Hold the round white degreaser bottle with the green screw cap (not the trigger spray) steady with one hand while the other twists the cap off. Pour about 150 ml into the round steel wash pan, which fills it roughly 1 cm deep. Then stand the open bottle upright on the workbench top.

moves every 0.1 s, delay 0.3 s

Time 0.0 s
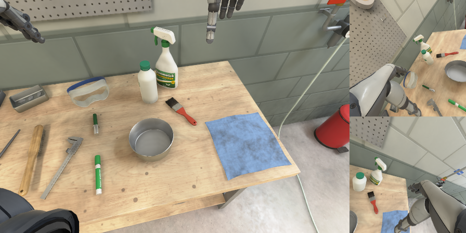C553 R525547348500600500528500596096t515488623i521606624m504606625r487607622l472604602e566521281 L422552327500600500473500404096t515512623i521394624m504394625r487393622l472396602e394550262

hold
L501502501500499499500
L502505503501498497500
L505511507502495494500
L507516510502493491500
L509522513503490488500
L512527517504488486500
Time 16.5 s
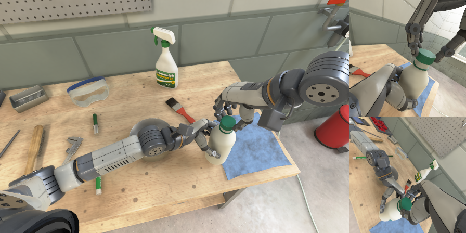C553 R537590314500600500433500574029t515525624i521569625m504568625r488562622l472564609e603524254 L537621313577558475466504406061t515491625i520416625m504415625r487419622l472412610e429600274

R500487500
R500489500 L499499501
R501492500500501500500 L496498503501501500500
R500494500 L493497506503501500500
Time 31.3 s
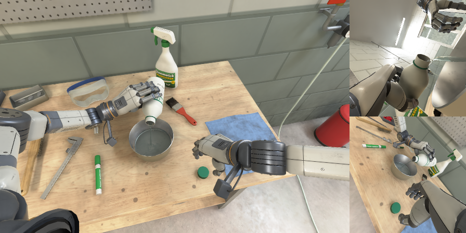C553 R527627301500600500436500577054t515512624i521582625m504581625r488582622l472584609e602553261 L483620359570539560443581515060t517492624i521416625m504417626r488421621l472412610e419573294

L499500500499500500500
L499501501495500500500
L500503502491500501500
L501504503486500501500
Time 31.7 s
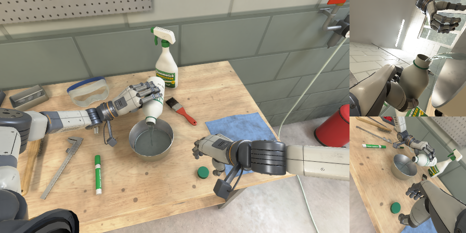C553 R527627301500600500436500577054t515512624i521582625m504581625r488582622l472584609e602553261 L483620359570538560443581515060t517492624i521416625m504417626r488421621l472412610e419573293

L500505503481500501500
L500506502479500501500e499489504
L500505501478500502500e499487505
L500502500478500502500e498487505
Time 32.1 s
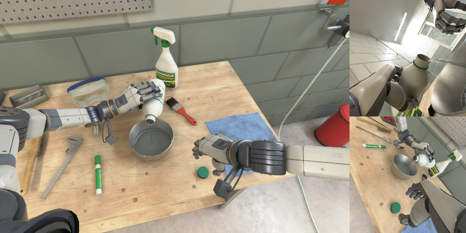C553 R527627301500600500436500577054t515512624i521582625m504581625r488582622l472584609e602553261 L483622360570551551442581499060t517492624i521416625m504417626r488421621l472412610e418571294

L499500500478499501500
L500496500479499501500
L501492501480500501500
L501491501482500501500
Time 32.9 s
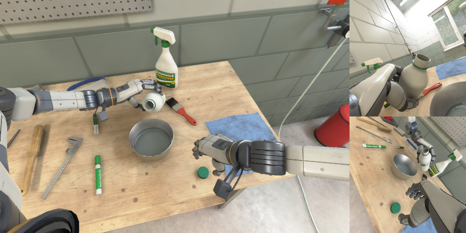C553 R527627301500600500436500577054t515512624i521582625m504581625r488582622l472584609e602553261 L483622359567574512439563452060t517492624i521416625m504416626r488421621l472412610e417560298

hold
hold
hold
L500500501499499499500
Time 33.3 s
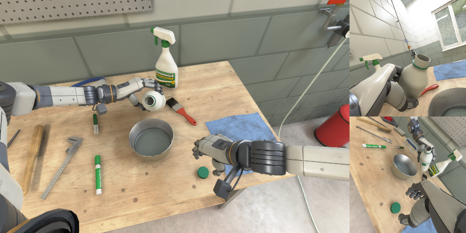C553 R527627301500600500436500577054t515512624i521582625m504581625r488582622l472584609e602553261 L483621359567574506439559448060t517492624i521416625m504416626r488421621l472412610e418559299

L500499502497498499500
L500499503494496499500
L499499505491494498500
L499499506488492498500
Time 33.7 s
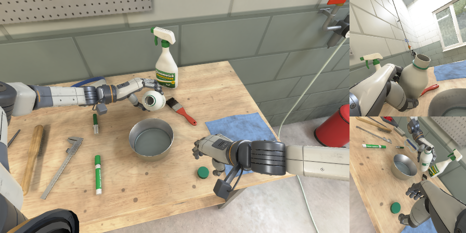C553 R527627301500600500436500577054t515512624i521582625m504581625r488582622l472584609e602553261 L483621359567574505440559446060t517492624i521416625m504416626r488421621l472412610e418559299

L500499507486491497500
L500499507485490497500
L499499508485489497500
L499499508484489497500
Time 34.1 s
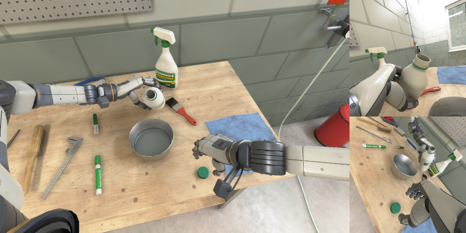C553 R527627301500600500436500577054t515512624i521582625m504581625r488582622l472584609e602553261 L483621361569572500449550430060t517492624i521416625m504416626r488421621l472412610e418558299

L499499508484489497500
L500499508484489497500
L499500508484489497500e502497503
L499501507486490497500e500500500
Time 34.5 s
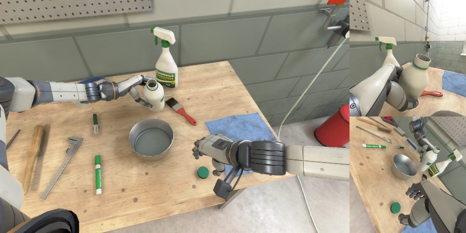C553 R527627301500600500436500577054t515512624i521582625m504581625r488582622l472584609e602553261 L483621365573568495464532413060t517492624i521416625m504416626r488421621l472412610e419556300

L499503506488492498500
L499508505490493499500
L500510504493495499500
L500511502496497499500
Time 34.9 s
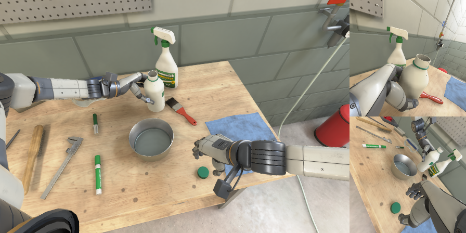C553 R527627301500600500436500577054t515512624i521582625m504581625r488582622l472584609e602553261 L483621368577564491479513403060t517492624i521416625m504416626r488421621l472412610e420555301

L500511501498499499500
L499509500
L500505500
L500502500
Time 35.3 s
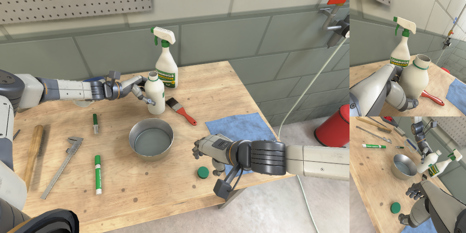C553 R527627301500600500436500577054t515512624i521582625m504581625r488582622l472584609e602553261 L483627369578562490484505401060t517492624i521416625m504416626r488421621l472412610e422557302

hold
hold
hold
L500501500
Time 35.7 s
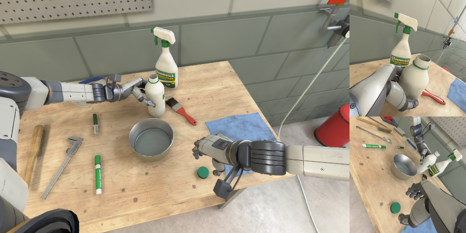C553 R527627301500600500436500577054t515512624i521582625m504581625r488582622l472584609e602553261 L483628369578562490484506402060t517492624i521416625m504416626r488421621l472412610e423558302

L500503500
L500505500
L500505500
L500499500
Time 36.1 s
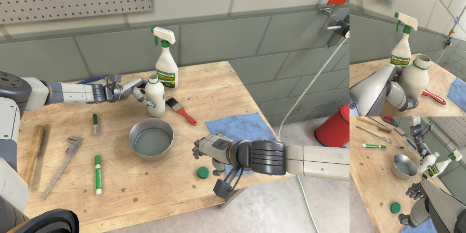C553 R527627301500600500436500577054t515512624i521582625m504581625r488582622l472584609e602553261 L483629369578562490484506402060t517492624i521416625m504416626r488421621l472412610e423559302

hold
hold
hold
hold
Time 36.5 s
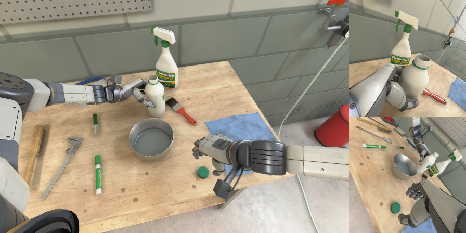C553 R527627301500600500436500577054t515512624i521582625m504581625r488582622l472584609e602553261 L483629369578562491484506402060t517491624i521416625m504416626r488421621l472412610e424559302

L500500500
Lt501466494i499520497m500511498
Lt500484499i500509500m500505500r500502500
Lt500501500i500499500m500499500r500499500
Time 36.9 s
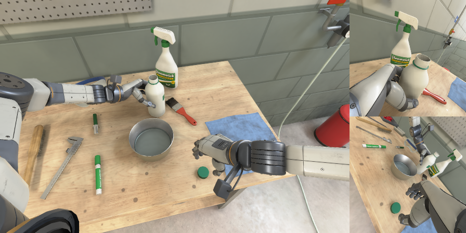C553 R527627301500600500436500577054t515512624i521582625m504581625r488582622l472584609e602553261 L483629369578562491484506402060t517491624i521416625m504416626r488421621l472412610e424559302

Lt500502500i500497500m500497500r500497500l500497499
Lt500503500i500496500m500496500r500495500l500495498
Lt499511499i500488500m500488499r500485500l500492497
Lt499521497i500480498m500480499r500475500l500488495
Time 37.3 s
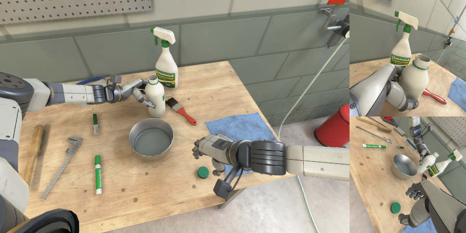C553 R527627301500600500436500577054t515512624i521582625m504581625r488582622l472584609e602553261 L483629369578562491484506402066t517495624i521414625m504414626r487419621l472412610e424559302

Lt499516498i500485499
Lt499508499m500491500l500492496
Lt499500500l499495497
hold
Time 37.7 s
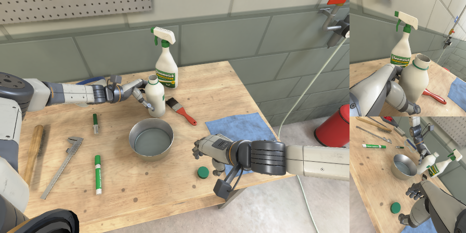C553 R527627301500600500436500577054t515512624i521582625m504581625r488582622l472584609e602553261 L483629369578562491484506402096t516514622i521394624m504394625r487394622l473400605e424559302

hold
Li500498499
Lt500499500
hold
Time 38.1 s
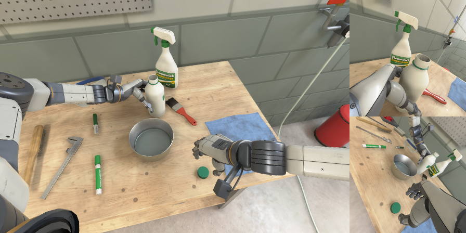C553 R527627301500600500436500577054t515512624i521582625m504581625r488582622l472584609e602553261 L483629369578562491484506402096t515513623i521396625m504393625r487393621l472399604e424559302

hold
L499499500
L498498500
L496496500
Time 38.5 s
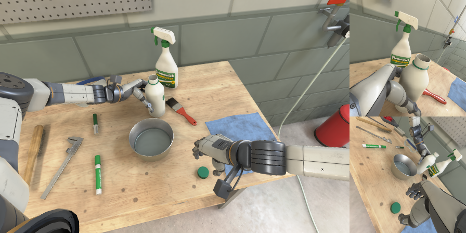C553 R527627301500600500436500577054t515512624i521582625m504581625r488582622l472584609e602553261 L483629369578562491484506402096t515512622i521398626m504393625r487393621l472399604e424559302

L492493501
L488489502
L484485502e489491493
L480482502e486493491
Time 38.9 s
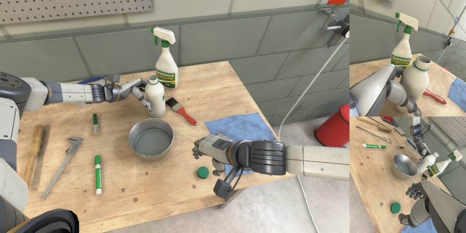C553 R527627301500600500436500577054t515512624i521582625m504581625r488582622l472584609e602553261 L481627369578562491484506402096t515512623i521398626m504393625r487393621l472399604e422558302

L478481502e487491491
L478480503e489490492
L481482503e491492493
L484486502
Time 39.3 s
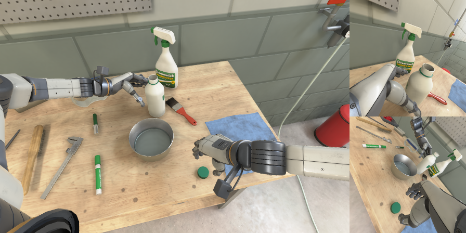C553 R527627301500600500436500577054t515512624i521582625m504581625r488582622l472584609e602553261 L473620370578562491484506401096t515512623i521398626m504393625r487393621l472399604e417554299

L489489501
L492493501
L496496501
hold
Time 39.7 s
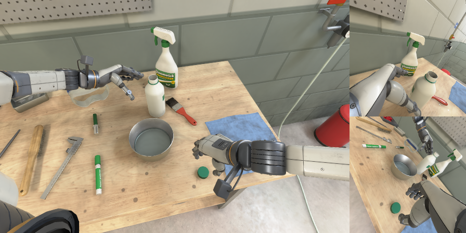C553 R527627301500600500436500577054t515512624i521582625m504581625r488582622l472584609e602553261 L465613371578562491484505401096t515512623i521398626m504393625r487393621l472399604e414551296

hold
hold
hold
hold
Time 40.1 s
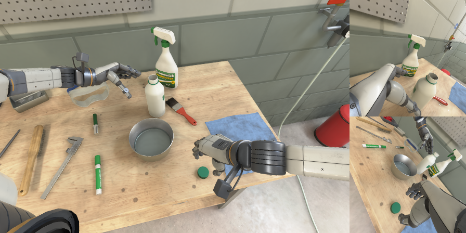C553 R527627301500600500436500577054t515512624i521582625m504581625r488582622l472584609e602553261 L464612371578562490484505401096t515512623i521398626m504393625r487393621l472399604e414551296

hold
hold
hold
hold
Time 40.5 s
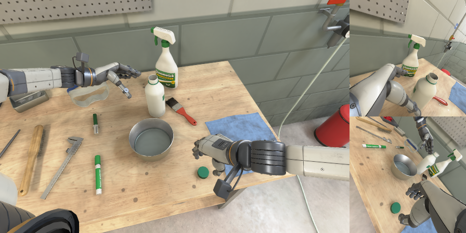C553 R527627301500600500436500577054t515512624i521582625m504581625r488582622l472584609e602553261 L464612371578562491484505401096t515512623i521398626m504393625r487393621l472398604e414551296

hold
hold
hold
hold
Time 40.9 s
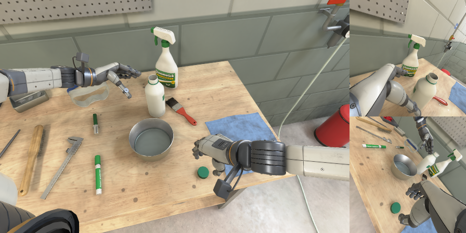C553 R527627301500600500436500577054t515512624i521582625m504581625r488582622l472584609e602553261 L464612371578562490484505401096t515512623i521398626m504393625r487393621l472398604e414551296

hold
hold
hold
hold
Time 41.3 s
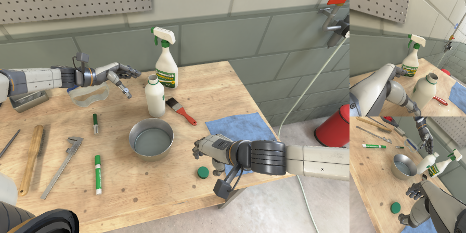C553 R527627301500600500436500577054t515512624i521582625m504581625r488582622l472584609e602553261 L464612371578562490484505401096t515512623i521398625m504393625r487393621l472398604e414551296

hold
hold
hold
hold
hold
hold
hold
hold
Ll500498499
done
